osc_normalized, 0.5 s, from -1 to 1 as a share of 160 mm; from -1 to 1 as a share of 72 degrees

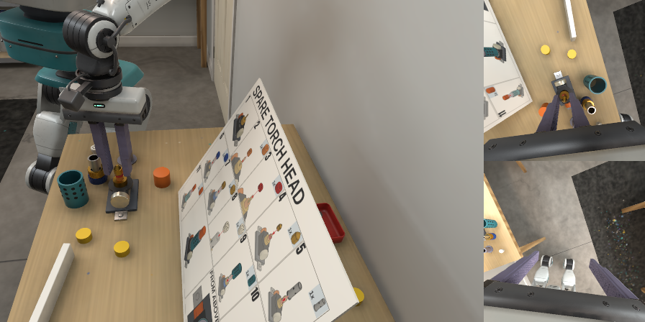R 439 -30 279, 0 0 -100, 0 -100 0, 128. L 438 458 80, 0 0 -100, 29 -96 0, 26. Base. Camera 880 829 547, -75 -21 -63, -32 95 6

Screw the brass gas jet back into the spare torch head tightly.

[0.000, 0.000, 0.000, 0.000, 0.000, 0.000, -1.00, -0.003, 0.000, 0.001, 0.001, 0.001, 0.825, 0.60, 0.000, 0.000, 0.000]
